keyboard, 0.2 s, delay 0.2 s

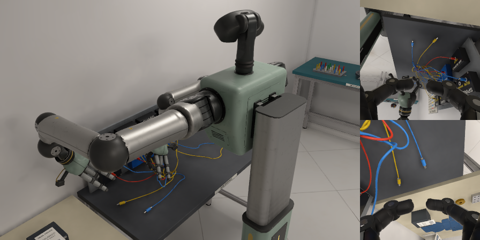R -142 880 1176, -30 92 -26, 55 -6 -83, 17, tips 0 -18 129, 23 103 129, 0 16 130, -23 103 129. L -340 748 977, 34 83 44, -79 0 61, 17, tips 0 18 128, 23 -100 131, 0 -16 131, -23 -100 131. Base. Camera 1077, -1 47 88, 100 2 0

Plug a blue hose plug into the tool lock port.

B 0 0 1.1
